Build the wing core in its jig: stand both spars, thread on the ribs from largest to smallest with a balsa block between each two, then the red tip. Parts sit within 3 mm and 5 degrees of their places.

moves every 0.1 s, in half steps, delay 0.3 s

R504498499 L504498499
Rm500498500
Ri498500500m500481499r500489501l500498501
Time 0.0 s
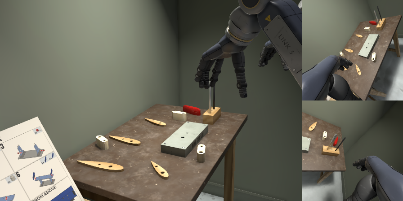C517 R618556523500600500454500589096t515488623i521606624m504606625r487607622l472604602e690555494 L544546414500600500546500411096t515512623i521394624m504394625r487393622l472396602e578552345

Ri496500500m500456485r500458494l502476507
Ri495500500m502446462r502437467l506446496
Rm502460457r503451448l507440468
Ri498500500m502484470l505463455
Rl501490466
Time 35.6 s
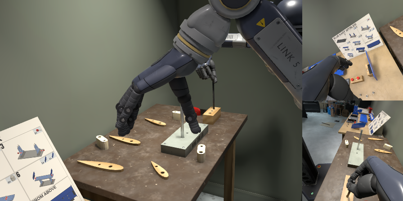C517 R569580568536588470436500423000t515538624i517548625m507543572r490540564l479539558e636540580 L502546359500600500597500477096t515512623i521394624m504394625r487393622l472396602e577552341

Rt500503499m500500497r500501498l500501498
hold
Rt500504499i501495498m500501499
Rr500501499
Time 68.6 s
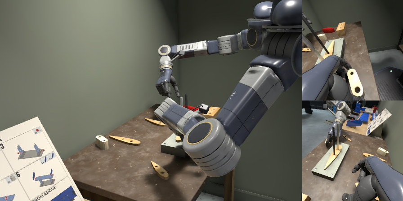C517 R521593556537590476446500416037t515510624i515583626m507543574r490540566l479539560e590541586 L537619472536593492479500402049t515498625i516414626m506455562r490458557l479461553e528566376

L494396522500508500500e458454525
L492384530500508500500e451446539
L491382537500510498500e451444547
L490382539500512498500e453438557
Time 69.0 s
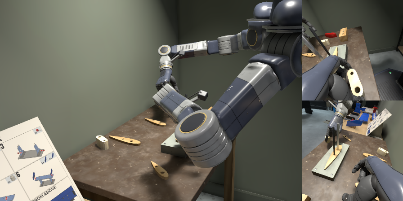C517 R521593556537590477446500416037t515510624i515583626m507543574r490540566l479539560e590541586 L537605474536593491477500403049t515498625i516414626m506455562r490458557l479461553e524561377

L488382541500512500500e458436562
L484388552500514500500e461436580
L481402565500518498500e468440592
L476440581500522500500e480458608
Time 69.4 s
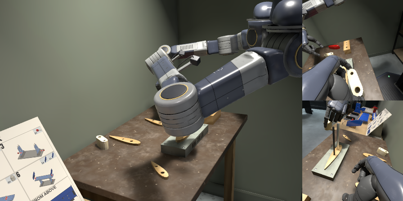C517 R521593556537590476446500416037t515510624i515583626m507543574r490540566l479539560e590541586 L534579482535593488469500405048t515498625i516414626m506455562r490458557l479461553e513548387

L475482585502522500500e492476616
L482514561500516500500
L492528528500508500500
L497522505
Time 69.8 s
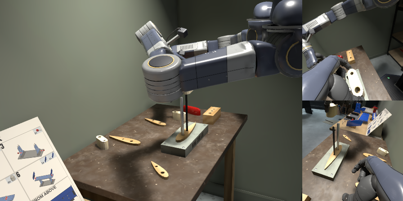C517 R521593556537590477446500416037t515510624i515583626m507543574r490540566l479539560e590541586 L529562498533593483456500410048t515498625i516414626m506455562r490458557l479461553e507536407

hold
L501500496502500502500
hold
L502502500
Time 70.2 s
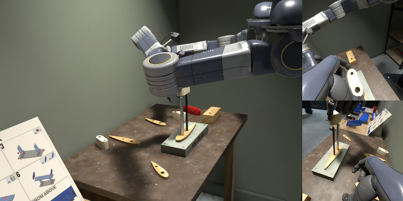C517 R521593556537590477446500416037t515510624i515583626m507543574r490540566l479539560e590541586 L527567504533592481450500413048t515498625i516414626m506455562r490458557l479461553e507536419

L502506502500502502500
L502512502
L502512500502502502500
L502510498
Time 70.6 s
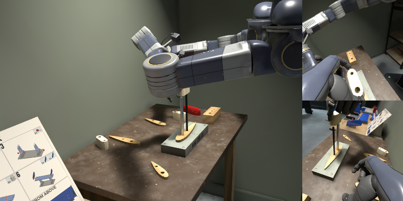C517 R521593556537590476446500416037t515510624i515583626m507543574r490540566l479539560e590541586 L527567505532593482450500413048t515498625i516414626m506455562r490458557l479461553e507536418

L501508496
L501506496
hold
L504500497
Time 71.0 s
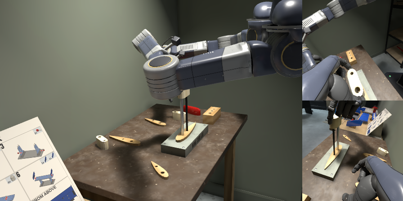C517 R521593556537590476446500416037t515510624i515583626m507543574r490540566l479539560e590541586 L527570505531593482449501414048t515498625i516414626m506455562r490458557l479461553e507538419

hold
hold
L502518498
L502536498e502514500
L502548498e504520497
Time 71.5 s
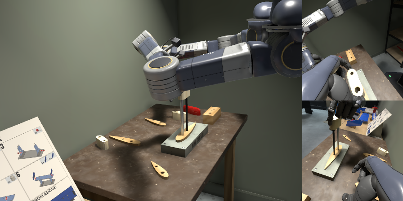C517 R521593556537590476446500416037t515510624i515583626m507543574r490540566l479539560e590541586 L527571505531593482449501414048t515498625i516414626m506455562r490458557l479461553e507539419

L502554498e506526499
L502560498500498500500e507530503
L502560498e507528503
L502558498
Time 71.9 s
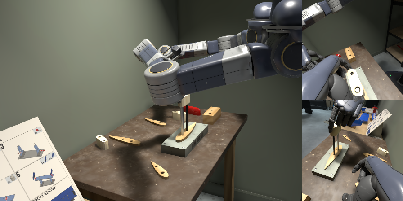C517 R521593556537590476446500416037t515510624i515583626m507543574r490540566l479539560e590541586 L527579505531593482449501414048t515498625i516414626m506455562r490458557l479461553e508541418

L502558498
L502558498
L502558498
L502552498
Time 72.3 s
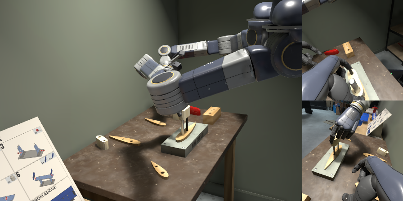C517 R521593556537590476446500416037t515510624i515583626m507543574r490540566l479539560e590541586 L527592505532593482450501414049t515498625i516414626m506455562r490458557l479461553e509548418

L502542498e506512507
L502530498
L502518498
L502508498
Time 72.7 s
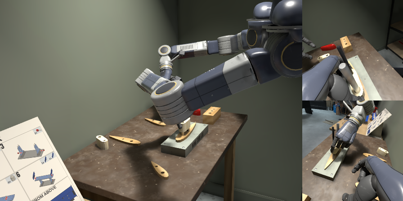C517 R521593556537590476446500416037t515510624i515583626m507543574r490540566l479539560e590541586 L527605505532593482450501414049t515498625i516414626m506455562r490458557l479461553e512555418

hold
hold
Lt500491501i500509500l500501501
Lt499500500i500501500l500500501
Lt500501500i500499500l500499500
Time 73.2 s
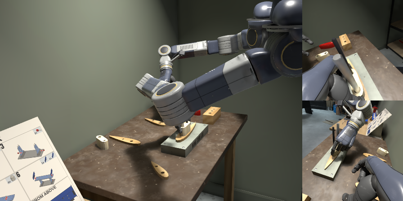C517 R521593556537590476446500416037t515510624i515583626m507543574r490540566l479539560e590541586 L527608505531593482450501414049t516499625i516414626m506455562r490458556l479461553e512556419

L501500496t500502500i500497500l500499500
Lt500503500i500496500
Lt500506500i500490500m500501503r500501502l500500501
Lt500504500m500501506r500501504l500500502
Lt499500500i500495500
L504498497m500500506r500501506l500500502
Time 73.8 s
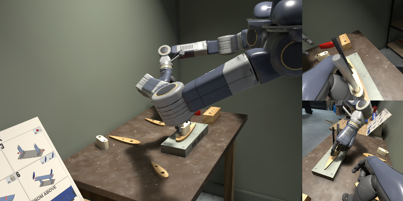C517 R521593556537590476446500416037t515510624i515583626m507543574r490540566l479539560e590541586 L527608505531593482450501414055t516503624i515409626m506455562r490458556l478460553e512556418

L504496497m500500505
Lm500501505r500501505l500500502
Lr500500502
Ll501500502
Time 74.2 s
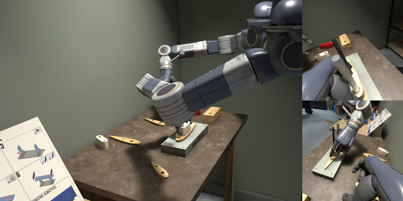C517 R521593556537590476446500416037t515510624i515583626m507543574r490540566l479539560e590541586 L527608505532593482450501414060t515504625i515402626m506456570r490460563l478460555e512556418

hold
L502500498500502500500r500500501l500500502e493486508
Le485464507
Ll500500501e483452506
Le485450505
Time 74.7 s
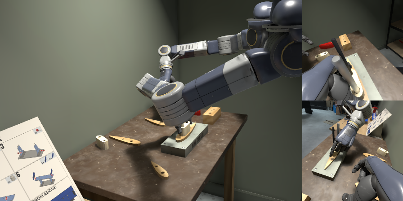C517 R521593556537590476446500416037t515510624i515583626m507543574r490540566l479539560e590541586 L527608505532593482450501414059t515504625i515402626m506457574r490460566l479460558e512556418

Le486448511
Le489448515
Le493450514
L502498498
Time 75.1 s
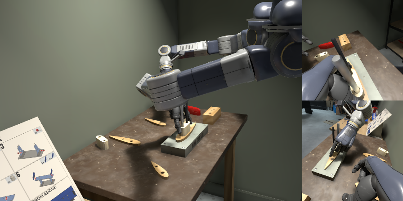C517 R521593556537590476446500416037t515510624i515583626m507543574r490540566l479539560e590541586 L527608505531593482449500414059t515504625i515402626m506457574r490460566l478460559e509546419

Le499488506
hold
hold
hold
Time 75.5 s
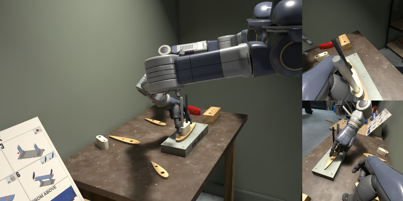C517 R521593556537590476446500416037t515510624i515583626m507543574r490540566l479539560e590541586 L527608505532593482449501414059t515504625i515402626m506457574r490460566l478460559e507537421

Le502512498
Le504532491
Le508548488
Le511554492
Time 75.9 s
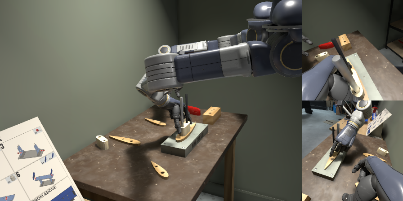C517 R521593556537590476446500416037t515510624i515583626m507543574r490540566l479539560e590541586 L527608505531593482449500414059t515504625i515402626m506457574r490460566l478460559e507536422

Le514556497
Le518556496
Le520554500
Le523554503
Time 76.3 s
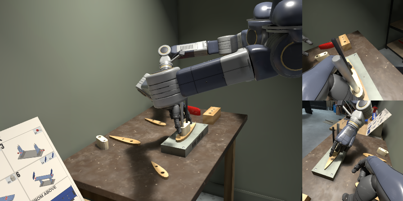C517 R521593556537590476446500416037t515510624i515583626m507543574r490540566l479539560e590541586 L527608505532593482449501414059t515504625i515402626m506457574r490460566l478460559e509545419

Le524552507
Le527550511
Le530548514
Le530546516
